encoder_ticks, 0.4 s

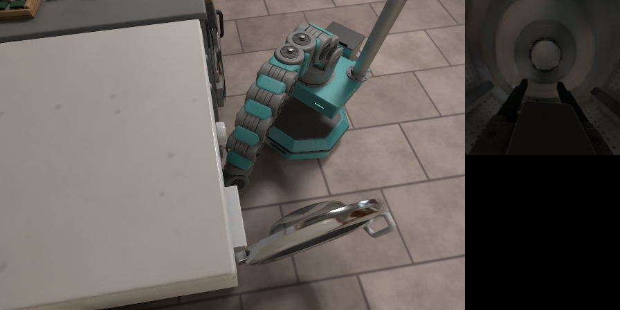R joints 1 29 -6 16 54 -25 -20, 890 -138 389, 76 -64 4, -64 -77 -2, 62. Torso joints 201. Camera 862 304 1277, -33 -32 -89, -66 75 -3
2059,2375,1979,2235,2662,1765,1817,62,201

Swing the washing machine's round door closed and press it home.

2016,2340,1976,2271,2719,1773,1840,62,201
